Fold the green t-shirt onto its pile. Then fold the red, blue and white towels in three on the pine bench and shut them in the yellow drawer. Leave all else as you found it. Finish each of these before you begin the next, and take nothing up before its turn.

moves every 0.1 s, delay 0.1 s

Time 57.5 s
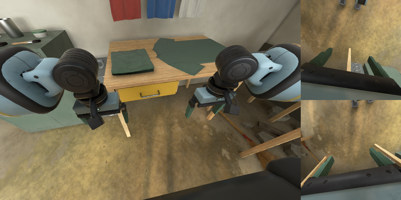C548 R550584311500600500402500483110e622540287 L462583300501600500402501482110e390537272 E490548

hold
R500498500 L500498500
R500494500e499502500 L500494500e501502500
R500488500e498500500 L500488500e502501499
R500483500e497495499 L500483500e503496498
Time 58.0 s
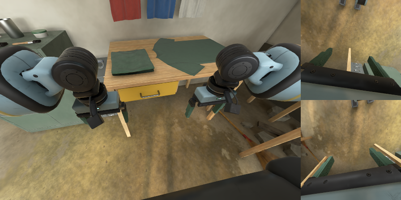C548 R550584312500600500402500483110e622542287 L462582301501600501402501482110e390538273 E490548

R499479500e497490499 L500479500501500500500e503490498
R500475500501500500500e497488499 L500474500e504487498
R500474500e497487499 L501474500e504485499
R500477500e497485499 L501477500e504484499
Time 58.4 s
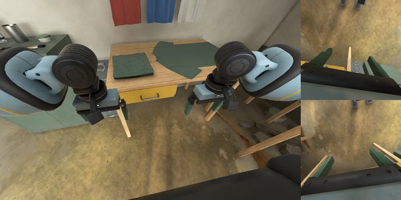C548 R550582314500600501402500482110e620547289 L461581303501600501402501482110e390544274 E490548

R500479500e498485499 L500480500e503485498
R500479500e498485499 L499479500e502484498
R500480500e498486499 L500480500e502485498
R500481500e498485499 L500481500e503485498
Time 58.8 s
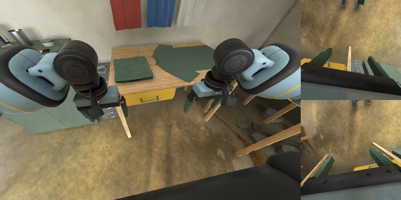C548 R549582317500600501402500482110e619549291 L461580305501600501402501482110e391545276 E490548

R500480500e498483499 L500479501e503483498
R499479500e498483499 L500478501e503483498
R499478500e498483499 L500478500e503482498
R500479500e498483498 L500480500e502482497
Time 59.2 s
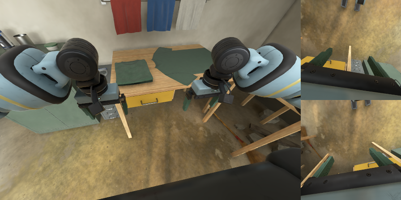C548 R549582319500600501402500482110e617552293 L460580308501600501402501482110e392548278 E490548

R501479500e499482497 L500479500e502482497
R500477501e498481497 L500477500e503481497
R500478500e498481497 L500477500e503480496
R499478500e498481497 L500477500e503480496
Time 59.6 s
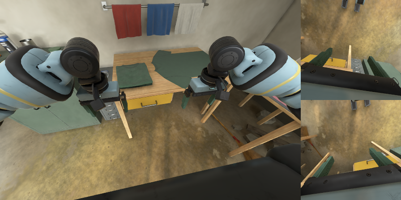C548 R548582323500600501402500482110e616554296 L460581311501600501402501482110e392550280 E490548

R500479500e498482496 L500479500e503482496
R500481500e498484496 L500482500e503484495
R500485500e498485494 L501485500e504486494
R500491499e498488494 L501491500e504489493
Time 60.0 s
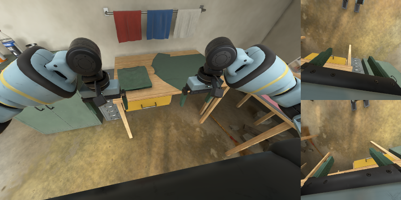C548 R548584327500600501402500482110e614557299 L459583316501600501402501482110e393552282 E490548

R500497500499500500500e498496496 L500497500e503497495
Re498503499 L500502499499501500500e502504499
R500501500 L500501500
hold
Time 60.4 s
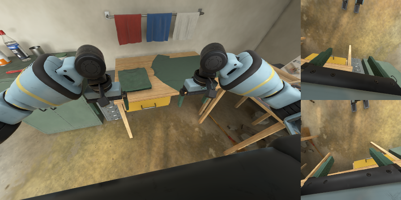C548 R547588330500600499402500482110e612560300 L459587318501600500402501483110e394556283 E490548

hold
hold
E497490
E489465
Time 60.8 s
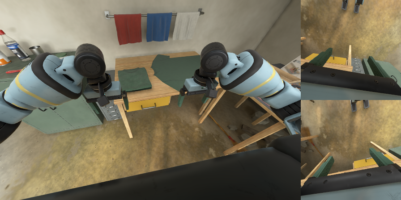C548 R547588329500600500402500482110e612560300 L458587318501600500402501483110e394556283 E490548

E479436
E473419
R500499500 E475425
E484450
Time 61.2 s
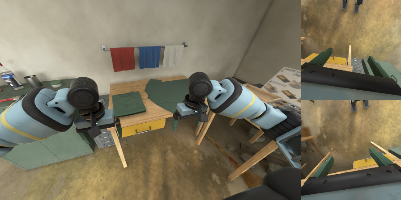C533 R539593330500600500403500474110e607564306 L452591312501600500403501475110e390560271 E485533

hold
hold
hold
hold
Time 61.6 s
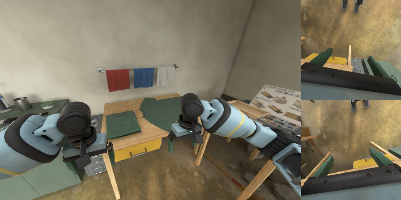C526 R535595331500600500404500470110e603567309 L448594309501600500404501471110e389563266 E483526

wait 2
E501503
E511521
E528551
E545583
E555601
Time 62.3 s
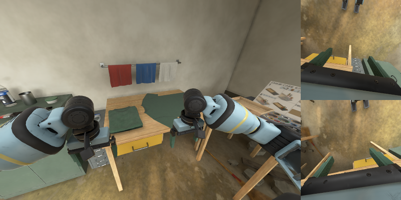C530 R539594330500600500403500474110e606565306 L451592312501600500403501474110e390561271 E485530

E554599
E542577
hold
hold
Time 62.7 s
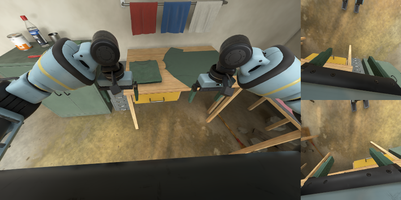C553 R560586323500600500400500496110e620558285 L470585324501600500400501496110e401554298 E498553

hold
hold
hold
hold
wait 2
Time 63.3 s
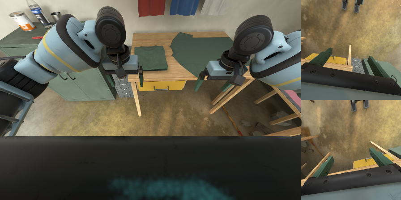C557 R563585322500600500400500500110e622557281 L474584327501600500400501500110e404553303 E500557

B501498500
B503495500
B505493500
B507491500
B509488500
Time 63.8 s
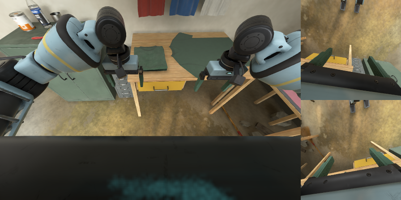C557 R563585322500600500400500500110e622557281 L474584327501600500400501500110e404553303 E500557

B510485500
B511483500
L501500500 B513481500
B515479500
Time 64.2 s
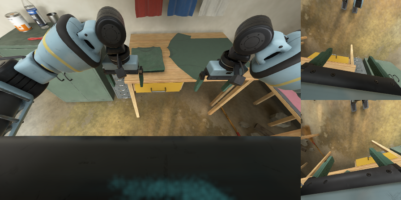C557 R563585322500600500400500500110e622557281 L474584327501600500400501500110e404553303 E500557

B517477500
B518475500
B519473500
B520471500
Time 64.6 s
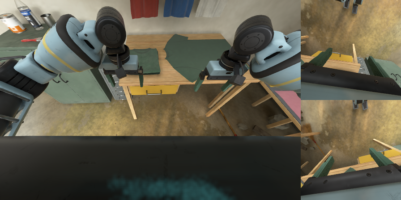C557 R563585322500600500400500500110e622557281 L474584327501600500400501500110e404553303 E500557

B521469500
B522468500
B523466500
B525465500
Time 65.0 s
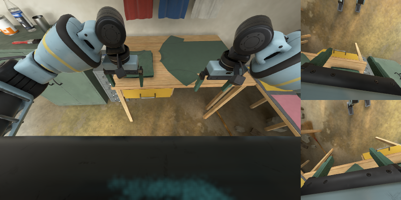C557 R563585322500600500400500500110e622557281 L474584327501600500400501500110e404553303 E500557

B526464500
B526463500
B526462500
B527461500
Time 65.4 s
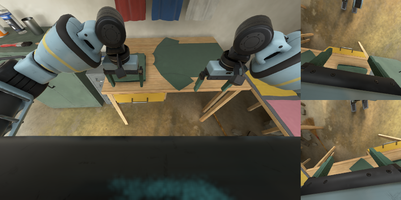C557 R563585322500600500400500500110e622557281 L474584327501600500400501500110e404553303 E500557

B528460500
B528460500
B529459500
B529459500
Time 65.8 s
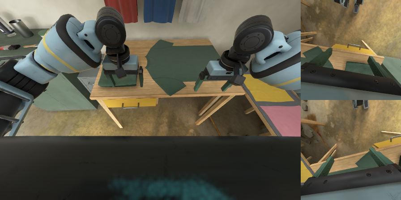C557 R563585322500600500400500500110e622557281 L474584327501600500400501500110e404553303 E500557

B528459500
B528460500
B528460500
B528460500
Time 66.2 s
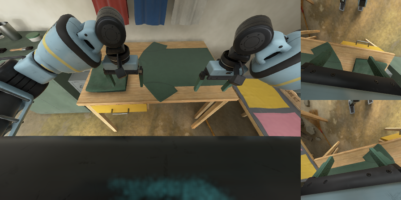C557 R563585322500600500400500500110e622557281 L474584327501600500400501500110e404553303 E500557

B528460500
B527462500
B526463500
B525463500
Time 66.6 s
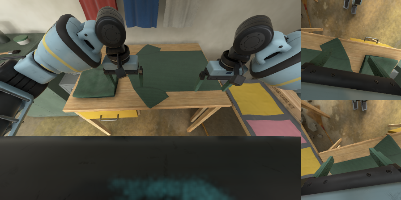C557 R563585322500600500400500500110e622557281 L474584327501600500400501500110e404553303 E500557

B525464500
B524466500
B523468500
B522469500
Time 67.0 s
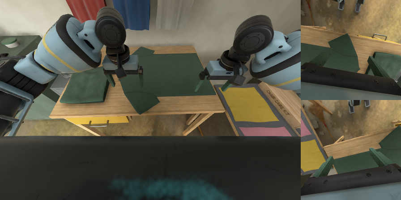C557 R563585322500600500400500500110e622557281 L474584327501600500400501500110e404553303 E500557

B520471500
B519472500
B518474500
B516476500
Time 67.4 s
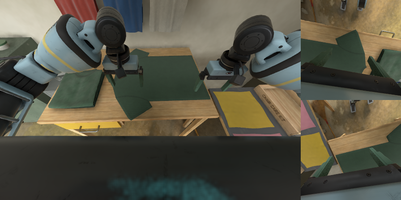C557 R563585322500600500400500500110e622557281 L474584327501600500400501500110e404553303 E500557

B515479500
B514481500
B512483500
B510485500
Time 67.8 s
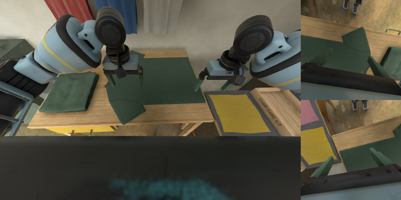C557 R563585322500600500400500500110e622557281 L474584327501600500400501500110e404553303 E500557

B508488500
B507490500
B506492500
B504495500
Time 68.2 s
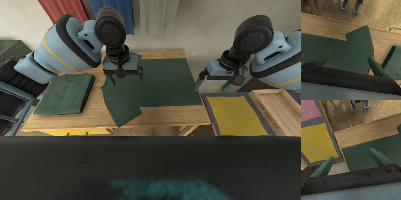C557 R563585322500600500400500500110e622557281 L474584327501600500400501500110e404553303 E500557

hold
hold
R499499499500500500460 L499500499500500500460
R500501500500499500460 L499501499500501500460
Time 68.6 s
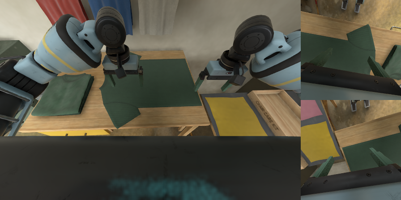C557 R563585322500600500400500500110e622557281 L474584327501600500400501500110e404553303 E500557

R502504502500497500460e502496499 L499504499500503500460e496495499
R503507503500494500460e504494498 L498507498500505500460e493494498
R503509503500492500460e504495497 L497509497500508500467e493495497
R503512504500489500500e504495497 L495513496500511500500e491495496
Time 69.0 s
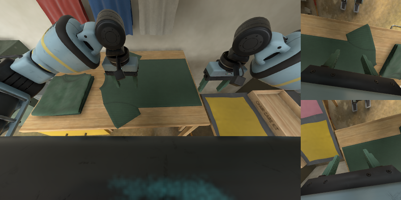C557 R564587322500600500400500495066e623555281 L473585326501600500400501504058e402551302 E500557

R505515506500486500500e504494496 L494515495500513500500e489494496
R507518508500484500500e504499496 L493518494500515500500e489501495
R507519508500483500500 L493519493500516500500e490506494
R506520507500483500500 L493521493499517500500
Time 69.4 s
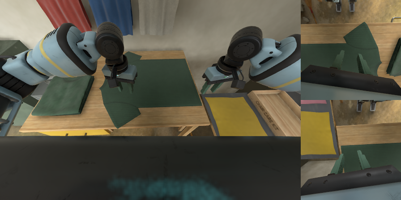C557 R566593325500600500403500476040e625554279 L471592324501600501403500523040e398550301 E500557

R506520508501482500500 L493520494499517500500
R506520508500482500500 L493521493500517500500
R506520508500482500500 L493520493500517500500
R506519507500482500500 L492520493500517500500
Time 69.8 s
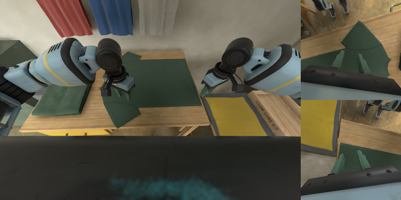C557 R568602329500600500413500451040e625557278 L468601321500600500412500547040e394554298 E500557

R506520507501482500500 L492520494500517500500
R506520508501482500500 L493521493500517500500
R507520508500483499500 L493521493500517500500
R506519508500483500500 L492520493500516500500
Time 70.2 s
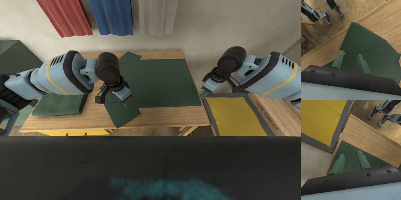C557 R571610332500600500429500429040e625560278 L465610318500600500427500568040e391558295 E500557

R506519508500482500500 L493520493500516499500
R506520508500482500500 L493520493500517500500
R506520507500482500500 L493520494500517500500
R507519508501482500500 L493520494500517500500
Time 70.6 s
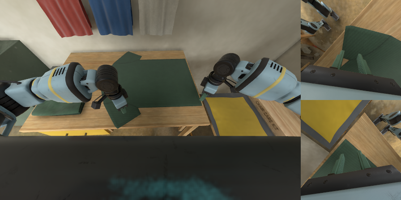C557 R574619335500600499450499413040e624562278 L462618315500600500446500584040e388562292 E500557

R507519508501482500500 L493521493500517500500
R506520507500483500500 L492520493500517500500
R506520508500483500500 L493520493500516500500
R506518508500483500500 L493519494500515500500
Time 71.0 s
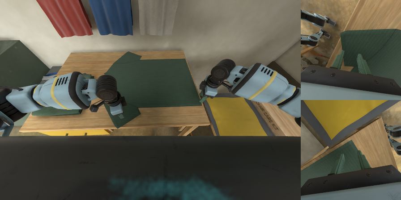C557 R576627339500600500475500403040e622565278 L458627312500600500469500595040e385565289 E500557

R505516507501485500500 L494517495500514500500
R504514505501488500500 L495514495500512500500
R503511503500490499500 L496511496500509500500
R502507503500493500500 L498507497500506500500
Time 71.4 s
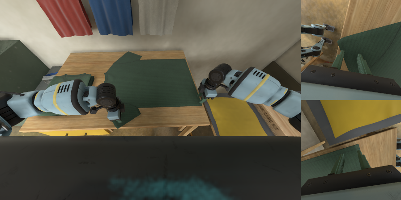C557 R579635342500600500497500400040e621567279 L456635310500600500490500599040e383567286 E500557

R501504502500496500500 L499504499500504500500
L499502499
hold
L500500500
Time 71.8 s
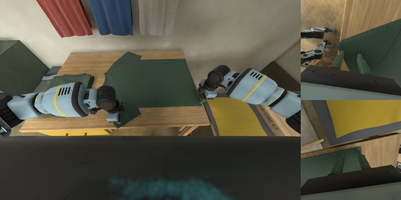C557 R579637342500600500504500400040e620568279 L455637309500600500496500600040e383567285 E500557

hold
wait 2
R500502500 L500502500
R500506500 L500506500
R499510500 L500509500
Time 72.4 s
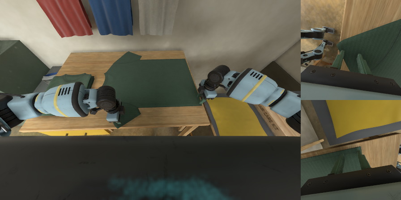C557 R579637342500600500504500400040e620568279 L455637309500600500496500600040e383568285 E500557

R499510500 L499510500
R498509500 L499509500
R499508500 L500507500
R499507500 L500506500
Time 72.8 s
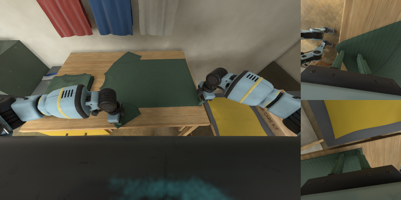C557 R579641342500600500504500400040e619569280 L455641309500600500496500600040e383569285 E500557

R499507500 L500506500
R499506500 L500505501
R499505499 L500505500
R499504500
R499503500 L500504500
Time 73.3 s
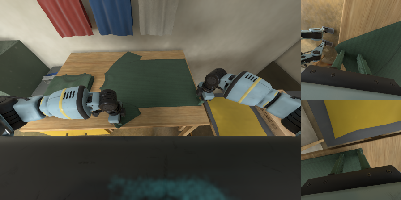C557 R579641343501600500503500400040e619570280 L455643309500600500496500600040e383570285 E500557

L500503500
L500502500
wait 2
R499503500500500501492 L500502500500500500493
hold
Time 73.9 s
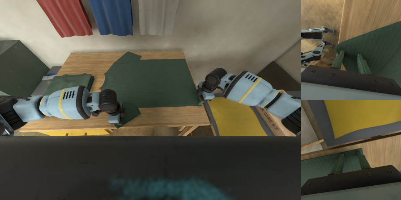C557 R579641343500600500503500400039e619570280 L455642309500600500496500600040e383570285 E500557

R500503499 L500503500
R500503499500500500503
R500503499500500500497 L500503500499500500495
hold
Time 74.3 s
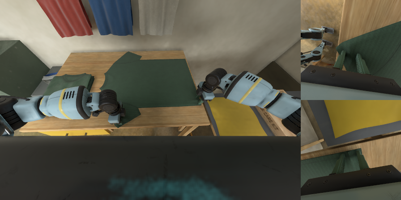C557 R578641343500600501503501400035e619570280 L455642309500600500496500600029e383570285 E500557

R500503499499500500500 L500502500500500500500
hold
R500503500499500500493 L500503500500500500495
hold
